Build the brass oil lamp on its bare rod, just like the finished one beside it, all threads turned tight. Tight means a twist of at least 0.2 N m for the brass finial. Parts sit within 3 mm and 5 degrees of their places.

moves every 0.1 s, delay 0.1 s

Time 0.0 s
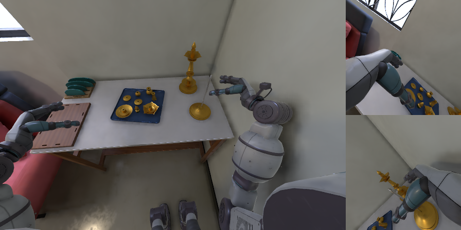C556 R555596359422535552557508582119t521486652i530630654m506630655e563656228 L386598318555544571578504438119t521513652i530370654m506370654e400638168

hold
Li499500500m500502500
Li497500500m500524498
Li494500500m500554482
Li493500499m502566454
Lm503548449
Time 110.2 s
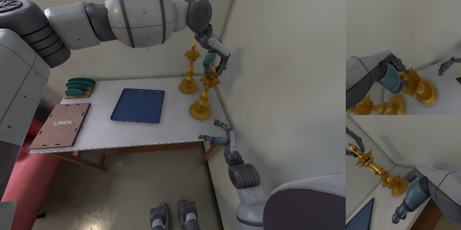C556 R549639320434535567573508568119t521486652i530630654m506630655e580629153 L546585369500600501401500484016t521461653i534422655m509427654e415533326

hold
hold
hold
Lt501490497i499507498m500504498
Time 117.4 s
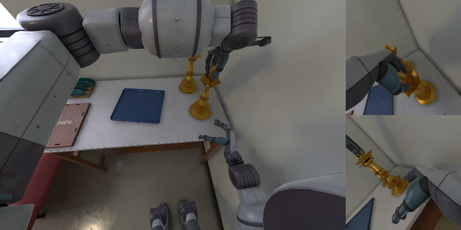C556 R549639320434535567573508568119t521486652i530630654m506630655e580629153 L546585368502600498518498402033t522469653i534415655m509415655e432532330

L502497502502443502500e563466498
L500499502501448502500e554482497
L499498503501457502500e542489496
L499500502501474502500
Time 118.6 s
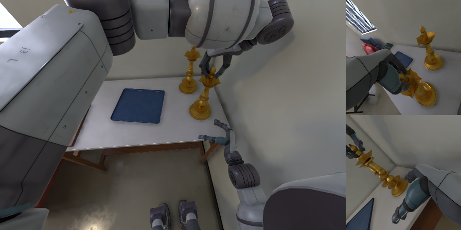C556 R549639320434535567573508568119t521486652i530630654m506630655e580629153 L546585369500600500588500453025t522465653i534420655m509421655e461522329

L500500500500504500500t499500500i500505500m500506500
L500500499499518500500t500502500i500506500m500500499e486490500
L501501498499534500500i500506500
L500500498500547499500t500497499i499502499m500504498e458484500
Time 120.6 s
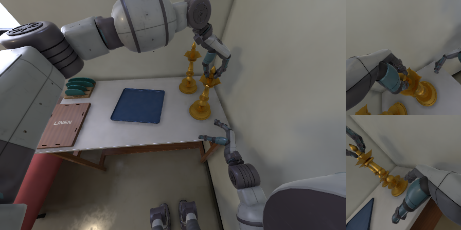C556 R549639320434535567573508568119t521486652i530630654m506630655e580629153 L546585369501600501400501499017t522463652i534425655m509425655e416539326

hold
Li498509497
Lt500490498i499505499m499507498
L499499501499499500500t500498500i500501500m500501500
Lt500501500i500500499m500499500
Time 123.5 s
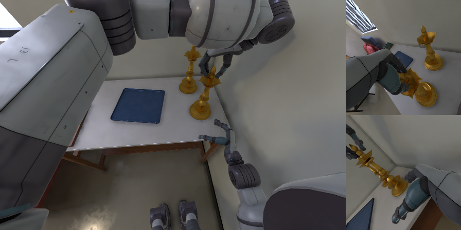C556 R549639320434535567573508568119t521486652i530630654m506630655e580629153 L547585369500600501589500454034t522469653i533415654m509415655e462522329

Lt500496500i500503500m500504500
L500500500499501500500t500495500i500504500m500505500
Lt500495500i500504500m500506500
L500500500500501500500t500495500i500504500m500506500
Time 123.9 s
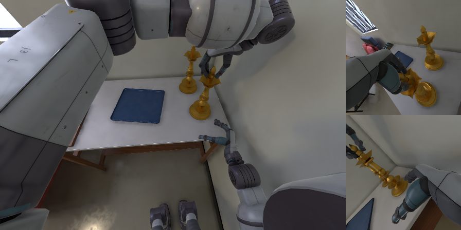C556 R549639320434535567573508568119t521486652i530630654m506630655e580629153 L547585369500600500589500454028t522466653i533417654m509418655e462522329

L500501500500502500500t500495500i500504500m500506500
L500501500500504500500t500500499i500504500m500501499e498496500
L500501499500518500500i500505500m500500499e486490500
L500501499500533500500i500505500
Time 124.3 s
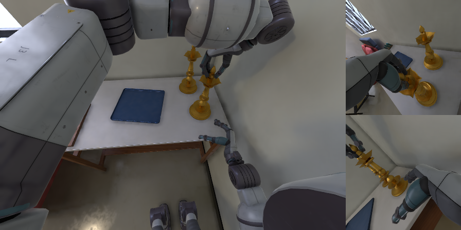C556 R549639320434535567573508568119t521486652i530630654m506630655e580629153 L547585369500600500586500449021t522464653i533423655m509422655e459520329

L499500498500547499500t500496499i500501499m500502499e458485500
L499500498499553499500t500489498i499503498m499506498
L498500498499557499500t501482496i499506497m499509497e442494497
L498500499499557499500t501482495i498509497m499510497e439500495
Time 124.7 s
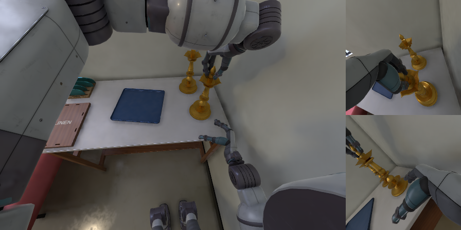C556 R549639320434535567573508568119t521486652i530630654m506630655e581629153 L547585368499600500536500407019t522462653i534423654m509422654e441515329

L497500499499555498500e440505493
L497500500499553498500t500484495i498510497
L497500501499549498500e456508492
L497500501499544498500e466503492
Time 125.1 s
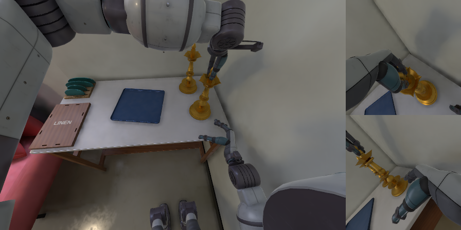C556 R549639320434535567573508568119t521486652i530630654m506630655e581629153 L546585368499600500460500408017t523461653i533423654m508423654e420518326

L497500501499540498500
L497500501499537499500
L498500502498535499500
L498500502498535499500e496524502
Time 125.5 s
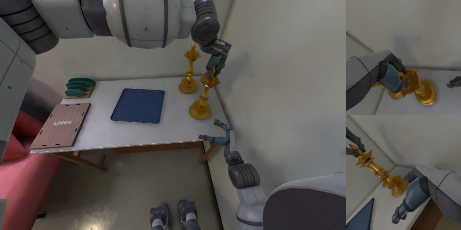C556 R549640321434535567573508568119t521486652i530630654m506630655e580629153 L546586368499600501421500439017t523460653i534423654m508423655e414521325

L499500502498535499500
L500500502499535499500e510550506
L501499502499531499500e517552506
L501500501499519500500t498484495
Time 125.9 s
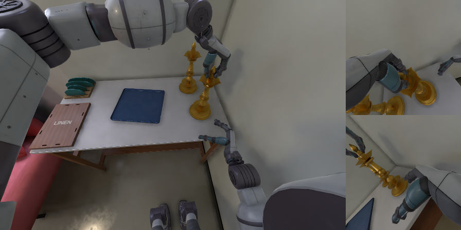C556 R549639320434535567573508568119t521486652i530630654m506630655e580629153 L546585369500600501401500484017t523461653i533423654m508423654e414533326

L501499501499507500500
hold
hold
L500500501t499489497i499506499m500505498
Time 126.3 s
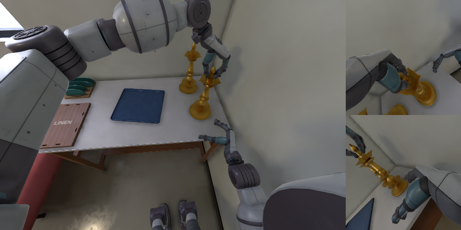C556 R549639321434535567573508568119t521486652i530630654m506630655e580629153 L546585369501600501400501501017t522461653i533424654m508424654e417541327

L500500501499499501500t500497500i500501500m500501500
Lt500501500i500499500m500499500
L500500501500496500500
L499500501500484500500t500501499i500499499
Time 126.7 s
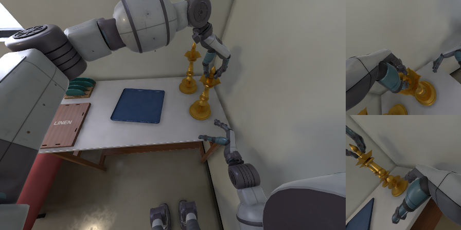C556 R549639321434535567573508568119t521486652i530630654m506630655e580629153 L546585369500600500400500500020t522463653i534423655m508423655e418541327

L498500500500471500500i500499500m500499500
L498500499500464500500t500503500i500496500m500496500
L499500498500462500500t500505501i499494500m500492500e492496498
L499500499501462500500t499504501i499494500m500492500e499507500
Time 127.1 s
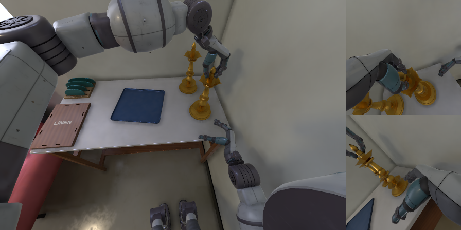C556 R549639320434535567573508568119t521486652i530630654m506630655e581629153 L546585369500600500406500467024t522464653i534420655m508421655e413535326

L500502500501461500500t499503500i500496500m501496500
L501498500501459500500i501500500m501500500
L502500499501457501500
L503500498501453501500e534488508
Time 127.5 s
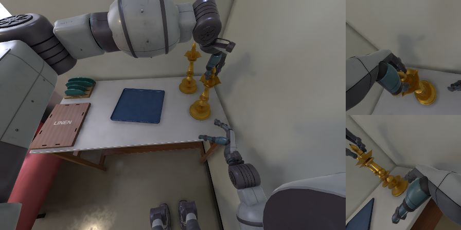C556 R549639320434535567573508568119t521486652i530630654m506630655e581629153 L545585368501600499437500422034t522468653i534414655m509414655e415535326

L503500499501448501500
L503499500501445501500e554491509
L503500500501443502500e561488507
L503499500500442502500e565479504
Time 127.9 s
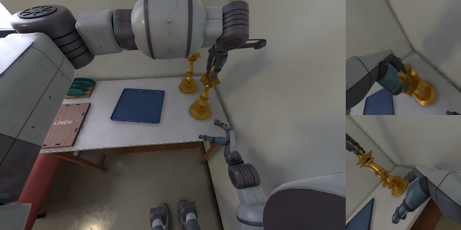C556 R549639320434535567573508568119t521486652i530630654m506630655e580629153 L546585368502600499513499401033t522469653i534415654m509415655e437531330

L503499500500443502500e564466499
L501500501500447503500e557476497
L499498502501453503500e548487496
L499501501500469502500e531496497
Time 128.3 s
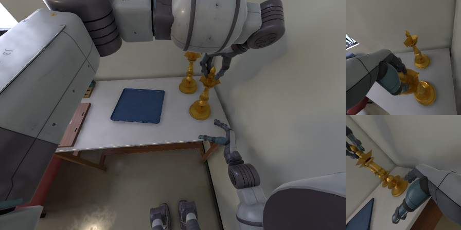C556 R549639321434535567573508568119t521486652i530630654m506630655e580629153 L547585369502600500573499432033t522469653i534415654m509415655e454523330

hold
hold
hold
hold
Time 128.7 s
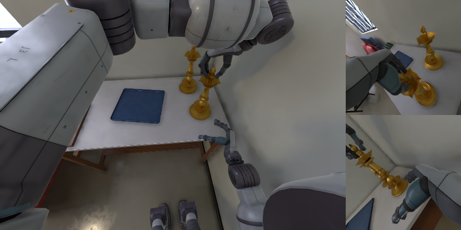C556 R549639321434535567573508568119t521486652i530630654m506630655e580629153 L547586369500600500589500454033t522469653i534415654m509415655e462522329

hold
Lt500498500i500502500m500503500
Lt500496500i500504500m500505500
L499500500500501500500t500496500i500504500m500506500
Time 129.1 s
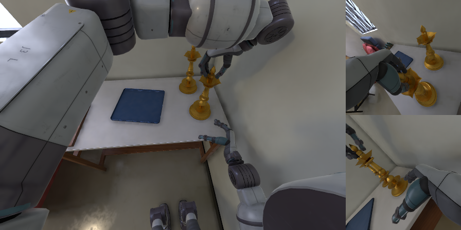C556 R549639320434535567573508568119t521486652i530630654m506630655e580629153 L547585369500600500589500454031t522468653i534416654m509417655e462522329

Lt500496500i500505500m500506500
L500500500500501500500t500497500i500505500m500506500
L501500500499504500500t500502500i500505500m500506500
L501501499499518500500i500505500m500501499
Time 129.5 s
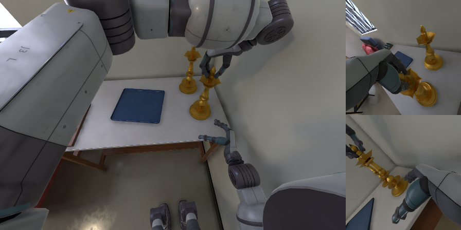C556 R549639321434535567573508568119t521486652i530630654m506630655e580629153 L546585369500600500588500453022t522465653i534422654m509422655e461522329

L501501498500534500500i500505500e471486500
L500501498500547499500t500497500i499501500m499504499
L499500498500553499500t501489498i498504498m499508498e447488499
L498501498499557499500t501483496i498507497m499511497e441493497
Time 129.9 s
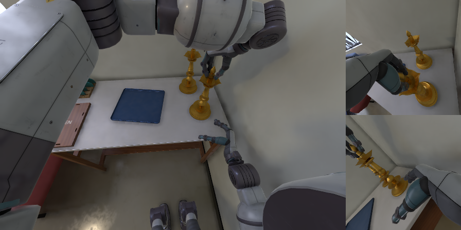C556 R549640321434535567573508568119t521486652i530630654m506630655e581629153 L547586369499600500554500416021t522465653i534424655m509424655e446516329

L498501498499557499500t501482495i498509497m500510496
L498500498499556499500t500484495i499510497e440505493
L497501499499553498500
L497501499499548498500e456507492
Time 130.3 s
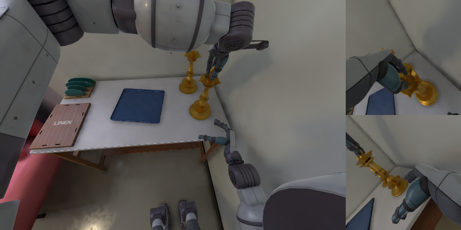C556 R549639320434535566573508568119t521486652i530630654m506630655e581629153 L546586368499600500486500401018t523462653i534424655m509425655e429516327

L497501500499543498500t500485496e468505493
L498500500498540499500
L498500500498538499500
L498501500498536499500e488519499
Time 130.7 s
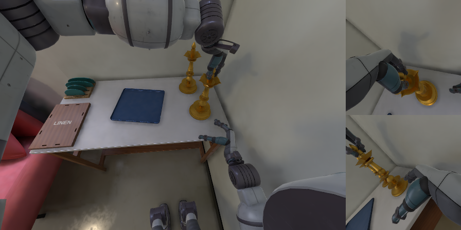C556 R549639320434535567573508568119t521486652i530630654m506630655e580629153 L546585368499600501425500433017t523462653i535424655m509425655e414520325

L498500500499535499500
L499500500499535499500
L500500501498536500500e510553506
L500500501498532500500e516552506
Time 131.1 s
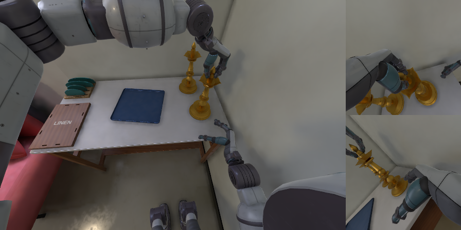C556 R549639320434535567573508568119t521486652i530630654m506630655e580629153 L546585369500600501404501471017t522462653i535424655m509425655e413528325

L500500500498519500500
L500499500499507500500
hold
Lt500485496i498509497
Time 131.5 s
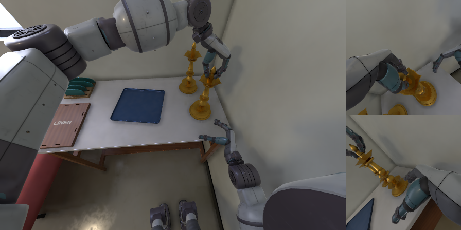C556 R549639320434535567573508568119t521486652i530630654m506630655e580629153 L546585368500600500400500501017t522462653i535424655m509425655e418541327

Lt500492498i499505499m499506498
L499500500500499500500t500498500i500501500m500501500
Lt500501500i500499500m500499500
L499500500500498501500
L499501500500494501500i500499499m500500499
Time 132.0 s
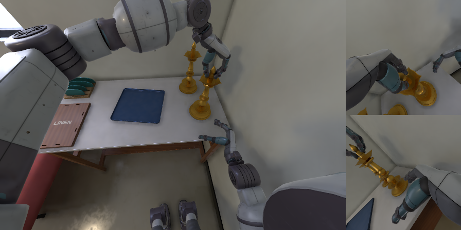C556 R549639320434535567573508568119t521486652i530630654m506630655e580629153 L546585369501600500400501500021t522464653i535423655m509423655e418541327

L499500500500482500500t500501500m500499500
L498500499500470500500t500504500i500497500m500497500
L497500498501463500500t500507500i499492500m500491500e486482496
L499500498501462500500t500505500i499492500m500491499e493500498
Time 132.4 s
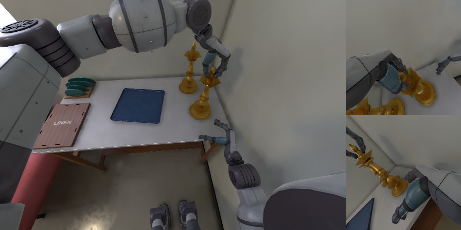C556 R549639320434535567573508568119t521486652i530630654m506630655e581629153 L546585368500600499404499471026t522466653i535420655m509420655e413535325

L500500499501462500500t500502500i498493500m500493499e500506500
L501500500501461500500t500499500i499499500m500499500
L502499500501459500500i500502500m500502500
L502500498501457500500
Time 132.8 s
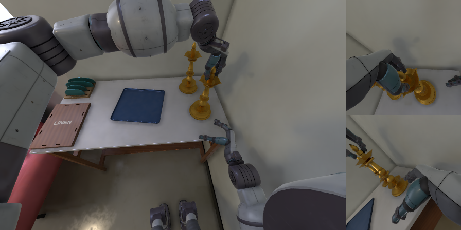C556 R549639320434535567573508568119t521486652i530630654m506630655e581629153 L545585368500600499434500425036t522469653i533413654m509413654e416535326

L503499498501452501500e536488508
L503499499501447501500t499500500
L504499500501444502500e557491509
L503501500501443502500e562485507
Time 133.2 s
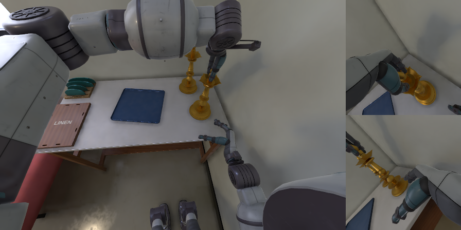C556 R549639321434535567573508568119t521486652i530630654m506630655e580629153 L546585368502600499487499401033t522469653i534415654m509415654e427533329

L503500501501442502500e564476503
L502498501501443502500e562466498
L501498502500448503500e557480497
L499498502500456503500e545489496
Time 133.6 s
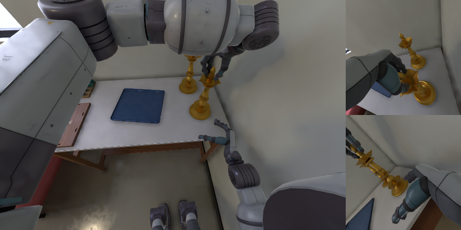C556 R549639321434535567573508568119t521486652i530630654m506630655e580629153 L547586368502600500562498422033t521469653i534415654m509415654e450525330

L499501501500473502500
hold
hold
hold
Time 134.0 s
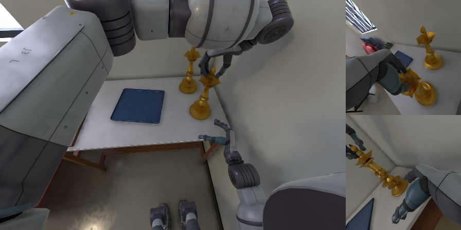C556 R549640320434535567573508568119t521486652i530630654m506630655e580629153 L547586369500600500589500454033t521469653i534415654m509415654e462523329

hold
hold
hold
L501501500
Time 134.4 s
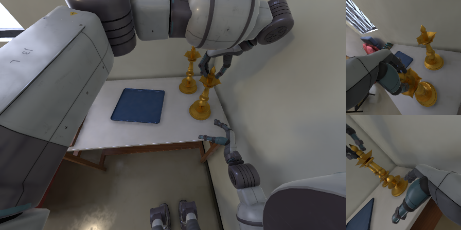C556 R549639321434535567573508568119t521486652i530630654m506630655e580629153 L547586369500600500589500454033t521469653i534415654m509415654e462523329

hold
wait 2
Lt500497500i500503500m500503500
Lt500496500i500505500m500505500e500497500
L499500500500501500500t500496500
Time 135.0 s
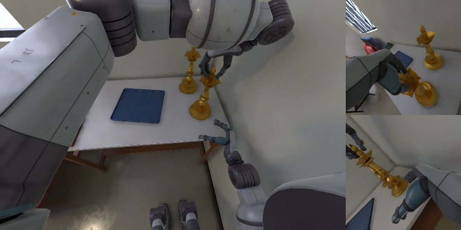C556 R549639321434535567573508568119t521486652i530630654m506630655e580629153 L547586369500600500589500454031t521468653i534417654m509417654e462522329

Lt500496500i500505500m500505500
L500500501500501500500t500496500i500505500m500505500
L501501500500504500500t500496500i500505500m500505500
L501501499500518500500t500501500i500505500m500499500
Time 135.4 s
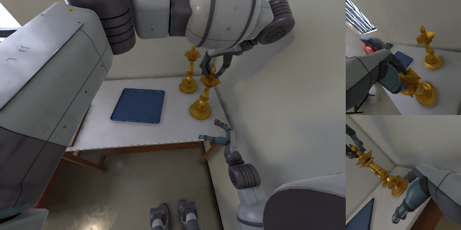C556 R549639320434535567573508568119t521486652i530630654m506630655e580629153 L547585369500600500588500452021t521464653i534423655m509422655e462521329

L501501498500534499500t500499500i500501500m500501500e471486500
L500501498499547499500t501493498i499503499m500505498
L499500498499553499500t501485496i498507497m500509497e447485498
L498501498499556499500t502482495i498510497m499511496
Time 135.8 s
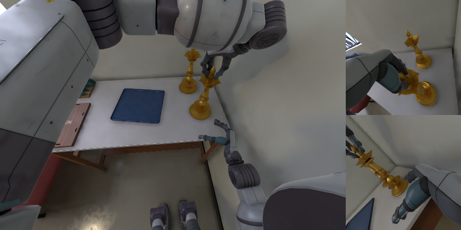C556 R549640321434535567573508568119t521486652i530630654m506630655e581629153 L547586369499600500553500415019t522462653i534424655m509422655e447516329

L498500498500557499500t501483495e437499495
L497500499499556499500
L497500499499553499500m500509496e446511493
L497501500499548498500e456507492
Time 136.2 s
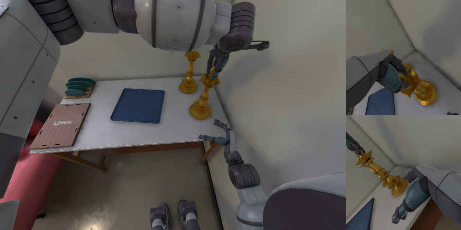C556 R549639320434535567573508568119t521486652i530630654m506630655e581629153 L547586368498600500477500403017t522461653i534424655m508423655e425517327

L497501501499544498500e465503492
L497500501499540498500
L497501501498538499500
L498500502498536499500
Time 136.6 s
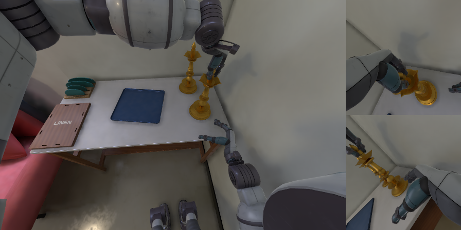C556 R549639320434535567573508568119t521486652i530630654m506630655e580629153 L546586368499600501430500429017t522461653i534424655m509422654e416518325

L498500502499535499500
L499500502499535499500
L501500502499535500500e510548505
L501500502498531500500e517548506
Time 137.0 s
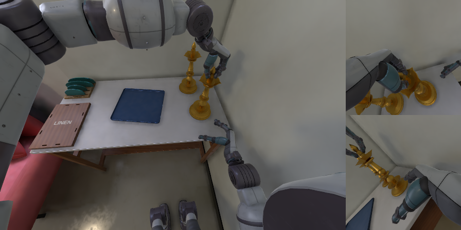C556 R549639321434535567573508568119t521486652i530630654m506630655e580629153 L546586368500600501402500478017t522461653i534424655m509422654e415534326

L501500502498519500500t499484495m500509497
L501500501499507500500
hold
hold
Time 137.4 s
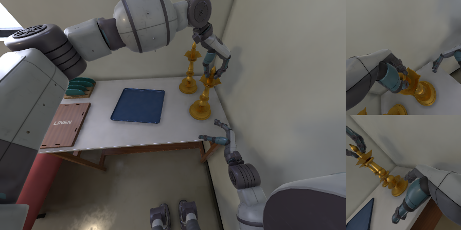C556 R549639320434535567573508568119t521486652i530630654m506630655e580629153 L546586368500600500400500501017t522462653i534425655m509423654e418541327

Lt499489497i499506498m500505498
L501500501500499500500t500497500i500501500m500501500
Lt500501500i500499500m500499500
L500500501500496500500
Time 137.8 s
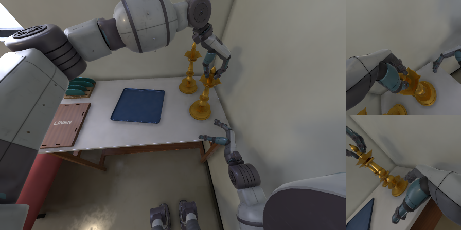C556 R549639320434535567573508568119t521486652i530630654m506630655e580629153 L546585368500600501400500500020t522463653i534424655m509422655e418541327

L499501501499484500500i500499500m500499500
L498500500500471500500t500500499i500499500m500499500
L498500499500464500500t500503500i500496500m500496500
L499500498501463500500t500507500i499491499m500494500e493496498
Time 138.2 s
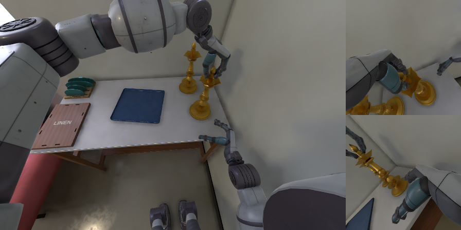C556 R549639320434535567573508568119t521486652i530630654m506630655e581629153 L546586368500600500406500467024t522464653i535421655m509420655e413535326

L500500499501463500500t500505500i499491499m500494499e500508500
L500501500501461500500t500502500i499494499
L501498500501459500500i500499500m500499500
L502500499501457501500i500502500
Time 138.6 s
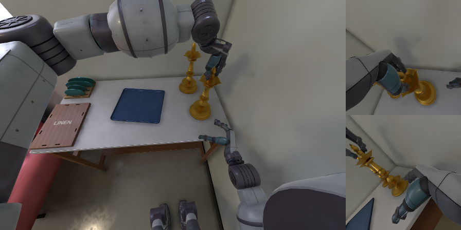C556 R549639320434535567573508568119t521486652i530630654m506630655e581629153 L546586368501600500431500427035t522469653i533413654m509414654e414536326

L503500498501453501500e535489508
L503500499501448501500
L503500500501445501500e554491509
L503501500500444502500e560488507
